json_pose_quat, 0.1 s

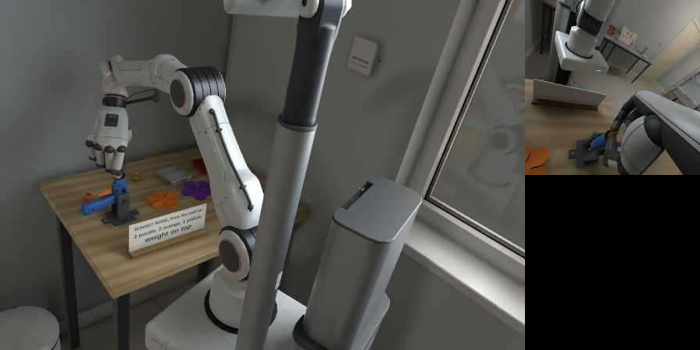R 581 -84 152, -2 -1 -100, -65 76 0, 1, tips 24 50 154, 26 81 156, 9 64 89, -14 61 79, -31 59 72. Base. Camera -293 641 859, 42 -75 -50, -81 -56 16
{"arm": {"position": [0.581, -0.084, 0.152], "rotation": [0.009, 0.346, -0.938, 0.002], "gripper": 0.001, "thumb": [0.024, 0.050, 0.154], "index": [0.026, 0.081, 0.156], "middle": [0.009, 0.064, 0.089], "ring": [-0.014, 0.061, 0.079], "little": [-0.031, 0.059, 0.072]}, "base": [0.000, 0.000, 0.000]}

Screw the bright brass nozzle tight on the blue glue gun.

{"arm": {"position": [0.582, -0.083, 0.153], "rotation": [0.001, 0.349, -0.937, 0.001], "gripper": 0.000, "thumb": [0.026, 0.058, 0.150], "index": [0.027, 0.074, 0.153], "middle": [0.009, 0.063, 0.090], "little": [-0.030, 0.059, 0.072]}}
